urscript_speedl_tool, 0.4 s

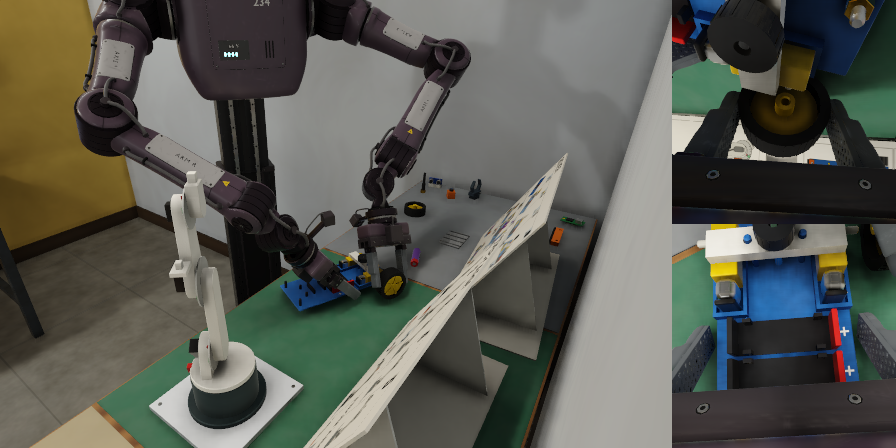R 8 525 759, 58 74 34, 50 0 -86, 110. L 115 505 729, 11 83 -55, 85 21 49, 64. Base. Camera 546, 0 45 89, 100 0 0

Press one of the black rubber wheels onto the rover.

speedl(in_tool([0.000, 0.001, 0.000, 0.00, 0.00, 0.00]), a=5) # right
rq_move(58) # right
speedl(in_tool([0.000, 0.000, 0.000, 0.00, 0.00, 0.00]), a=5) # left
rq_move(130) # left
set_base([0.000, 0.000, 0.000])
